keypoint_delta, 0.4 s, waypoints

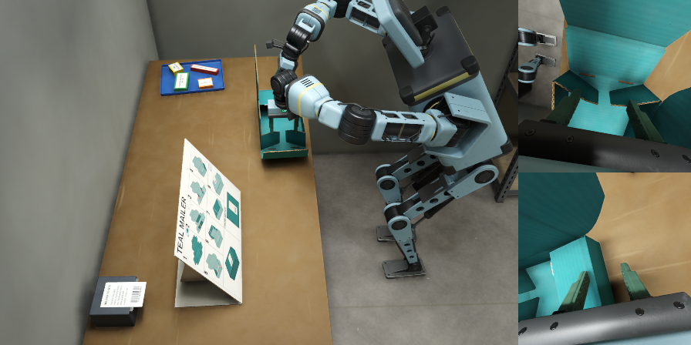R 18 1231 1603, -43 89 -16, 0 18 98, 51. L 43 1238 1348, -1 100 0, -100 -1 -3, 74. Base. Camera 1323, -3 74 68, 100 4 0

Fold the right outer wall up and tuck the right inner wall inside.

R492498487505513530506497512 L495503498505501502496500501 B500501501
